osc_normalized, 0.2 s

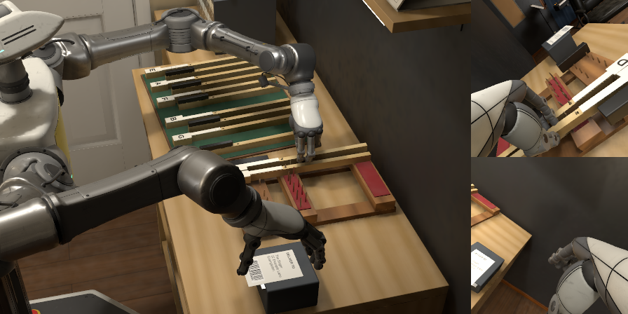R 471 -513 287, 0 0 -100, 100 0 0, 104, tips 9 -10 133, 25 112 135, 7 113 135, -11 113 131. L 686 1 72, 3 -3 -100, 1 100 -3, 7, tips 17 -40 134, 26 -63 135, 7 -64 135, -11 -47 60. Base. Camera 228 -1284 1152, 17 76 -63, 97 -23 -1

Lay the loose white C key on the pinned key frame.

[0.000, 0.000, 0.000, 0.000, 0.000, 0.000, -1.00, 0.000, 0.000, 0.000, 0.000, 0.000, 0.000, 0.000, 0.000, 0.000, 0.000, 0.000, 0.000, 0.000, 0.000, 0.000, 0.000, 0.000, 0.000, 1.00, 0.000, -0.001, -0.006, 0.000, 0.000, 0.000, 0.000, 0.000, 0.000, 0.000, 0.000, 0.000, 0.000, 0.000, 0.000]
